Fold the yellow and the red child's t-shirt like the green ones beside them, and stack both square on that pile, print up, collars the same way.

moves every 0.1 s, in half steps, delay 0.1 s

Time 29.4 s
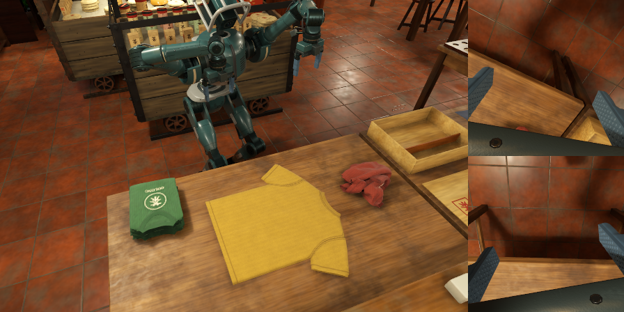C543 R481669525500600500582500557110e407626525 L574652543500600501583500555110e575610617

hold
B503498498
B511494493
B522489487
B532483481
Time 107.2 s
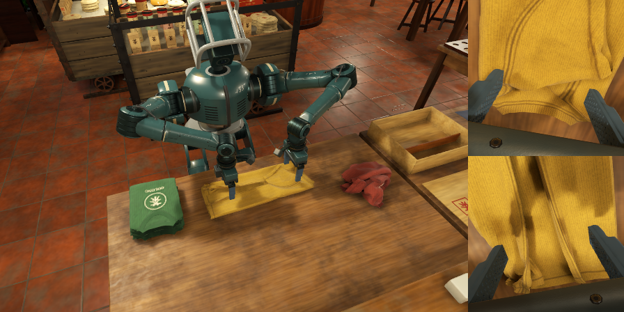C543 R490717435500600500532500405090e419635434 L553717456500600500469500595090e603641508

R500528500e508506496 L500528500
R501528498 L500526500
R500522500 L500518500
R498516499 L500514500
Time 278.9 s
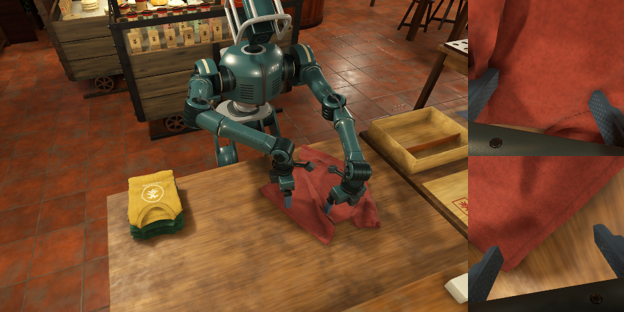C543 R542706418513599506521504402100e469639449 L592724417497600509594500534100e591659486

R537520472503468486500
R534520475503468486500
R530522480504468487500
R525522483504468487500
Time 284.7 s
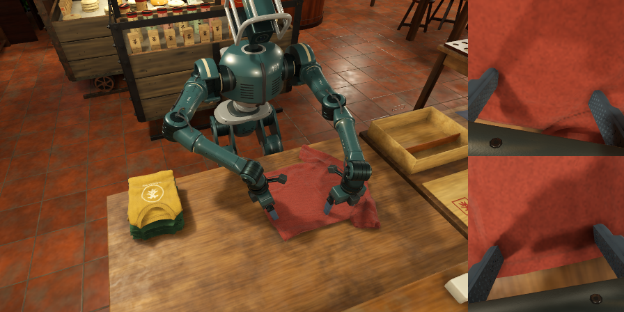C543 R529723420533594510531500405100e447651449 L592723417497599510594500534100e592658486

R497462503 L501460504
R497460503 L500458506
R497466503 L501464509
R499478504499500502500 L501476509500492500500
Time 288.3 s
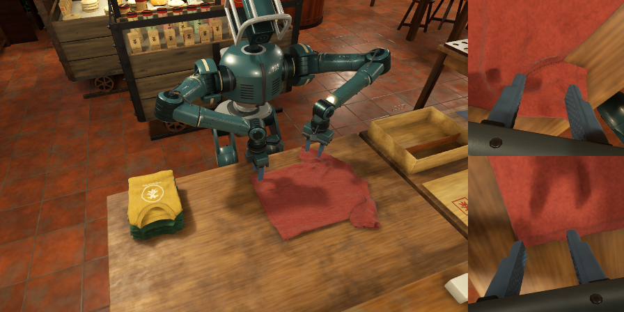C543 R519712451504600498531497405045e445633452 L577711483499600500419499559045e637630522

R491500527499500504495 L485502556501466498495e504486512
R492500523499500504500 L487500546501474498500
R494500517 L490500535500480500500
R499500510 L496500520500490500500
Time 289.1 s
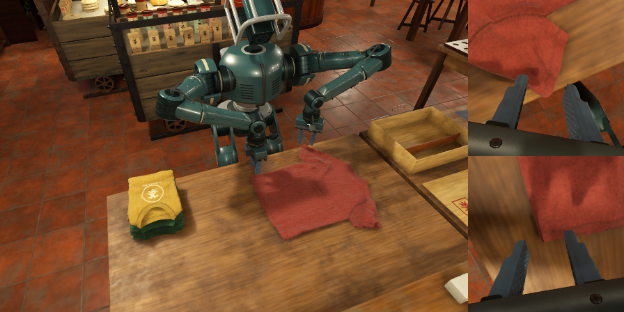C543 R517712457501600497531496405040e446632453 L574711496500600500407500536040e637628524

R500510500 L498510499
R501516498 L496514499
R501520498 L496518499
R501522498 L496524499
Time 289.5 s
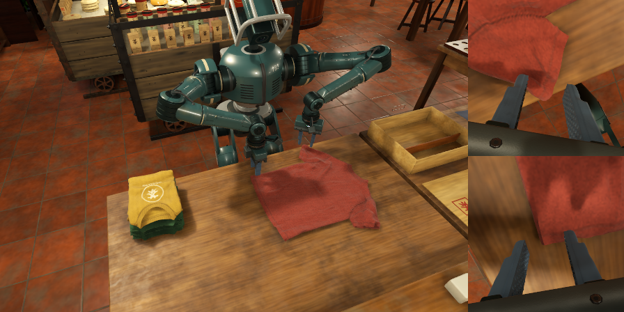C543 R517715457501600497531497405040e446633452 L573715496500600500407500536040e637630523

R501524498 L494524500
R503524499 L494524500
R503524499 L494524498
R501522498 L496522499
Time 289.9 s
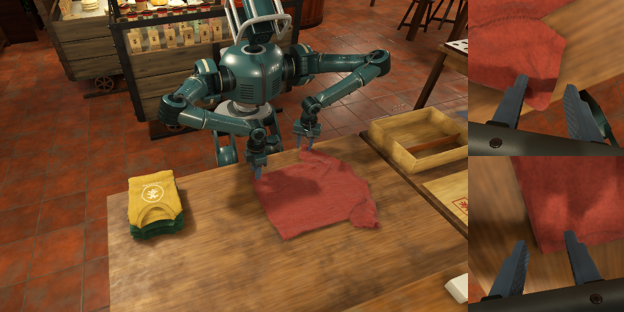C543 R517720457501600497531497405040e448636451 L572720495500600500407500536040e636633519

R500520500 L496520499
R500516500 L496516499
R501512498 L498512499
Re506496500
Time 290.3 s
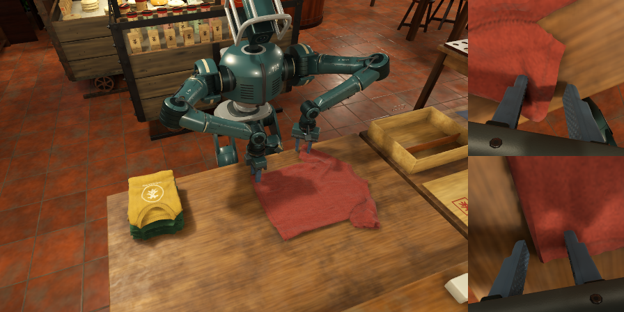C543 R517724457501600497531497405040e448638450 L571723495500600500407500536040e635635517

hold
L500500500
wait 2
R500502500 L500502500
R500504500 L500504500
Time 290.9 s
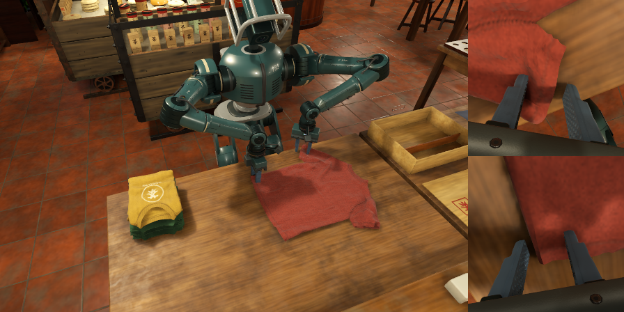C543 R517724457501600497531497405040e449637450 L571724495500600500407500536040e635635517

R500504500 L500504500
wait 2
R500504500
R500506500
hold
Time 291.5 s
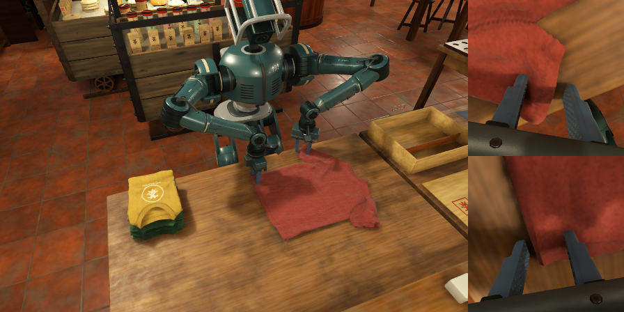C543 R517724457501600496531496405040e449638450 L571724495500600500407500536040e635635517

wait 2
R500504500500498500496 L500504500502500501496
hold
R500504500502500501500
hold
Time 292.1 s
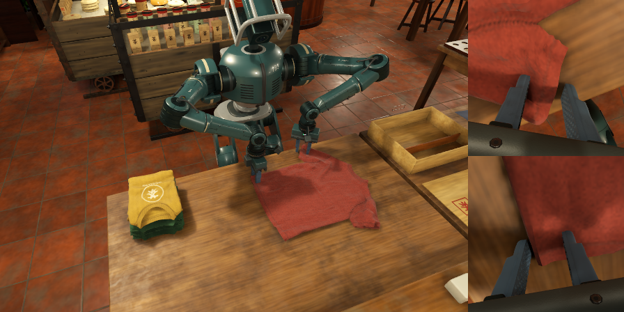C543 R518724457501600496532496405036e449638450 L571724495500600500407500536036e635635517

hold
R499504502500500500495 L500502500500500500495
R500504500
hold
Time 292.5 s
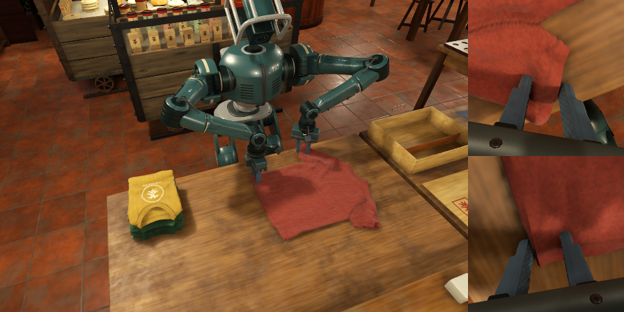C543 R518724457502600496532496405031e449638450 L571724495501600500407501536031e635635517

hold
R500504500502500501495 L500504500501502503496
hold
R500504500501500503496 L502502501500500500495
R501504498 L504504499
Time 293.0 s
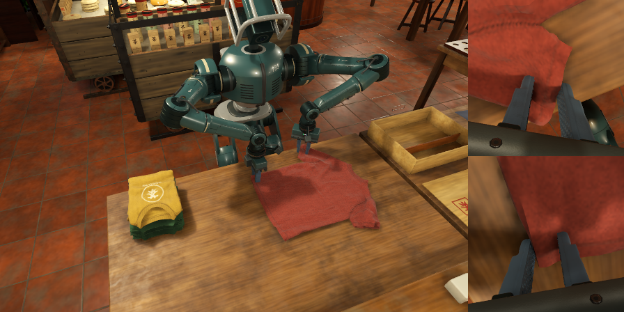C543 R518724456501600496532496405022e449638450 L571724495500600500407500537023e635635517

R499504497502500501495 L504504499500500500495
R499504496 L504502499
R501504496500500500495 L504504499502500501495
R501504496 L507504498
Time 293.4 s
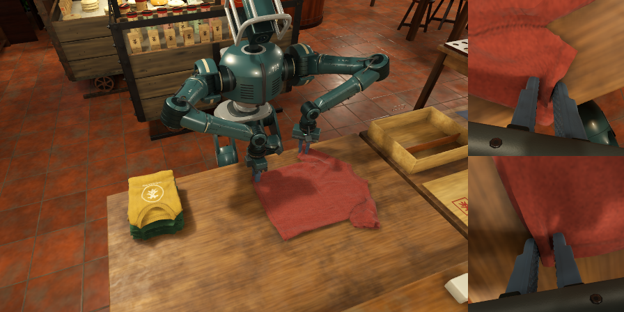C543 R518724455501600496532496405013e449638450 L572724495500600500407500537013e635635518

R501504496502500501497 L507502498500500500497
R502504494 L507504498
R502504494500500500497 L507504498500500500497
R501504492 L509504497
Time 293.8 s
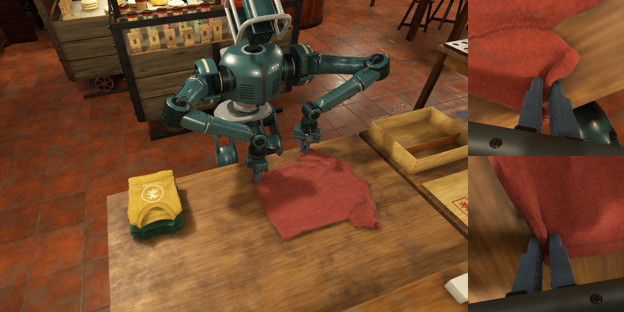C543 R518724455501600497532496405006e449638450 L573724494501600500407501537006e636635519

R501504490500500500497 L509504497502500501497
R503506491 L509504497
R503504492 L509504497e503496505
R502504494 L507504498500500500505e501494503
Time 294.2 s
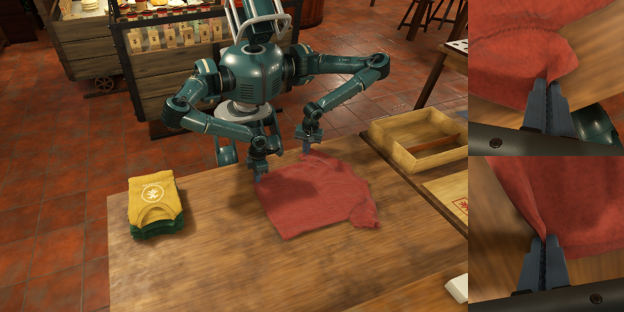C543 R519724453501600496531496405003e450638450 L575724494500600500407500537004e637635520

hold
R501506498500498500505
hold
hold
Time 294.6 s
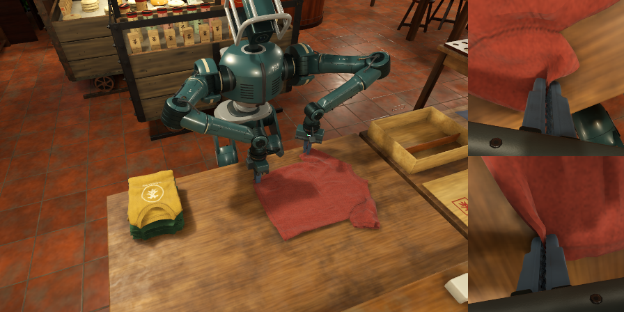C543 R519724453501600496532496405004e450638450 L575724494500600500407500537004e637635520

hold
R500500500 L502500501502500501500
R499496502 L501496503504502501500
R499490504 L502490507506502502500
R497486508 L501488509506504502500
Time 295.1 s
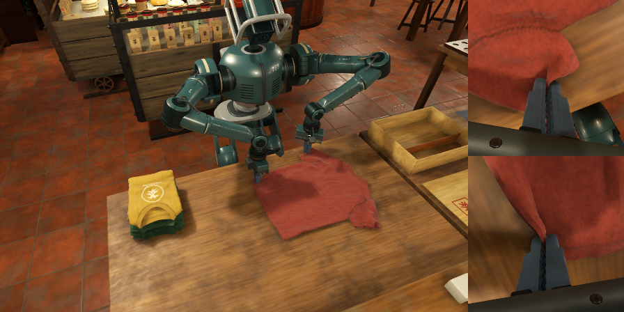C543 R519723453501600496532496405003e449638450 L576723494499600503407498538004e637634521

R496488511 L500490513507506504500
R496494511502500501500 L499496515509506505500
R496498513 L499498516509506503500
R495500515 L499500516509506503500
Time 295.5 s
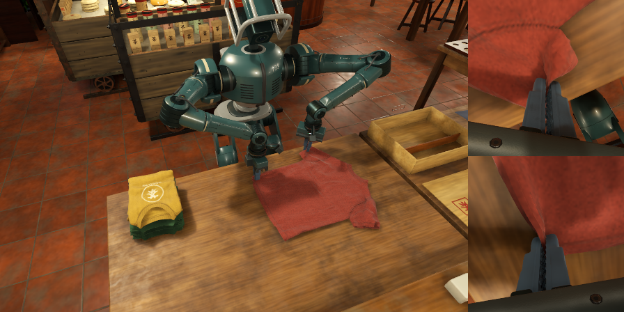C543 R518721456501600497532497405003e448637451 L575721497497600509409494542004e638634523

R494502517502500501500 L498500518509506505500
R494502519 L497502520509506505500
R493500521 L496502524509506505500
R493500521 L496500526509508503500
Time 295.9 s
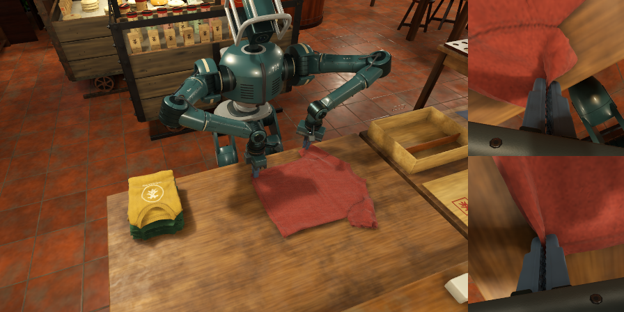C543 R516722460501600498532498405003e448637451 L575721502494599515412488545004e639636524

R492500523502500501500 L497500527509508503500
R492500525 L495500528511506506500
R491500527502500501500 L494500530511506506500
R493500527 L494500532509508503500
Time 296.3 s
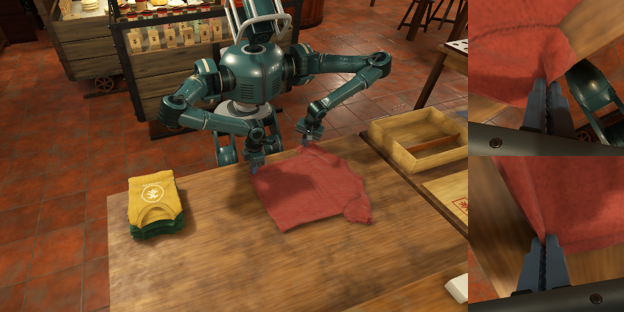C543 R515721464500600499532499405003e447637451 L574721507492597522414482548004e640637525

R491502527502500501500 L494502530509506503500
R491500527e502492501 L493502527507506504500e503500505
R492500523 L494500523507504504500e499498502
R494500517 L496500518506502502500
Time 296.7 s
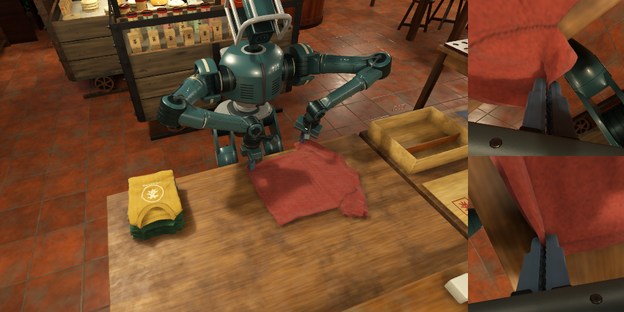C543 R513721470500600500532499405003e447636451 L573721514490595529417476551004e640637525

L497500509
hold
L500500500
hold
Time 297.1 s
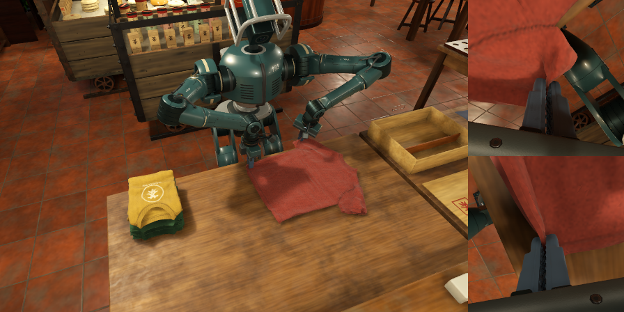C543 R512721471500600500532500405003e447636451 L572721515490595530418476551004e640637525

L500500500500502500500
R500498500502500501500 L501494498499504502500
R500496500506500502500 L501486498499508504500
R501494498508500503500 L501478496501512504500
R503494497508500503500 L503472492503516505500
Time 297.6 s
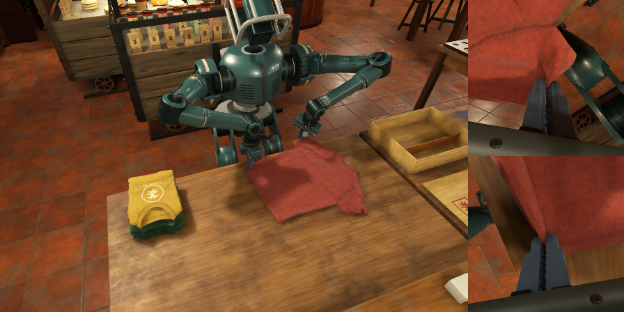C543 R513721471499600504532504405003e446636451 L573718514490595531422474557004e641636526

R501494496509500503500 L504470489502518507500
R501492496511500504500 L505468485500518506500
R503490492511500504500 L506468483500518506500
R503490491511500504500 L507470479502520507500
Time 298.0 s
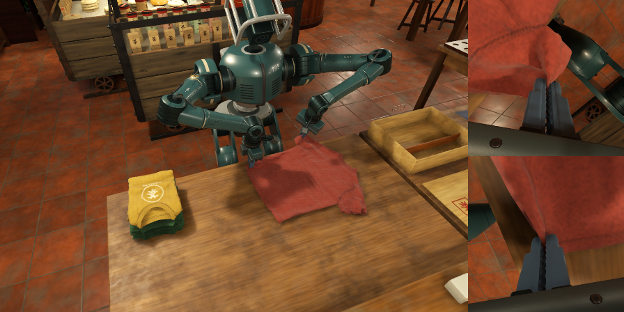C543 R513719470496599512532512406003e446636451 L574711511490594532432470567004e641634528

R503492491511500504500 L511470474501520509500
R504490489509500503500 L512470470499518508500
R504490487509500503500 L511472466499518508500
R505492485511500504500 L513476462502520507500
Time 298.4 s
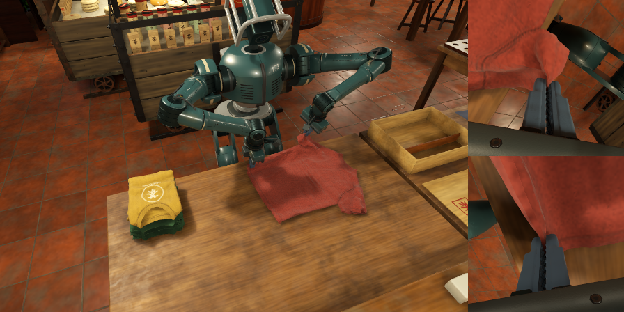C543 R514717468494598518531519407003e447637451 L576705505489593534443466575004e641633529

R506494483511500504500 L513480460502520507500e492492487
R508494484511500504500 L514484458499520508500e492494487
R507494485509500503500 L515486456499518508500e494498487
R506494483509500503500 L518488453499518508500
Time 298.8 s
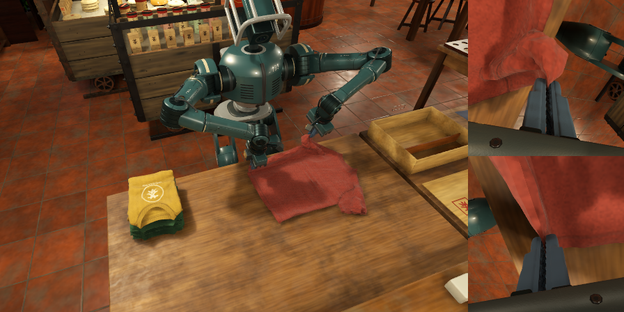C543 R515716464491596526531528409003e449638450 L579702496488593536456463582004e639632526

R504496480511500504500 L518490453499518508500
R506498481511500504500 L516494453499520508500
R506500481510500501500 L516498453500520506500
R506500481510500501500 L517502451499518508500
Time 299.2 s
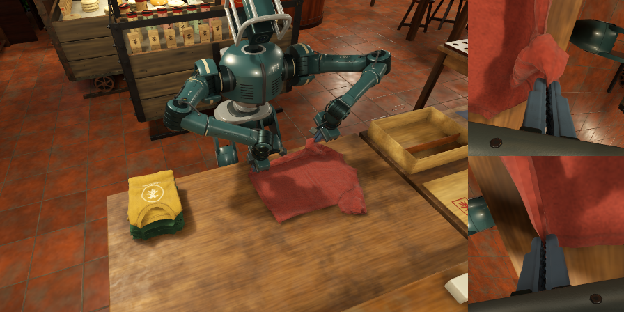C543 R517715460489594534530535411003e452640449 L583700485488592538471460587004e637634521

R506502481511500504500 L516506453499518508500
R506502481511500504500 L518510453499518508500
R506504481509500503500 L517510455499518508500
R506504483509500503500 L514512458499518508500
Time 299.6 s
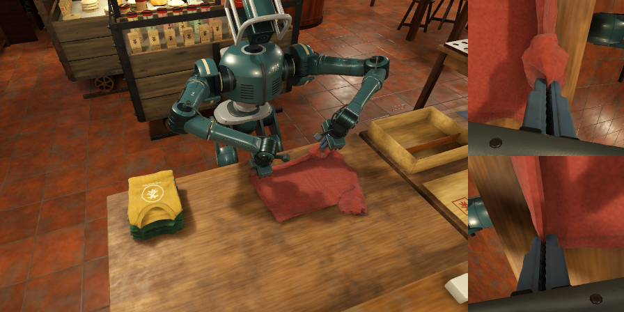C543 R518716455486590542529544415003e455643448 L587702474487591540487459590004e634637515

R505504485511500504500 L514516458499520508500e480510472
R505504485511500504500 L513520460499518508500
R505508485509500503500 L512524464499518508500
R504508487509500503500 L513526468499518510500
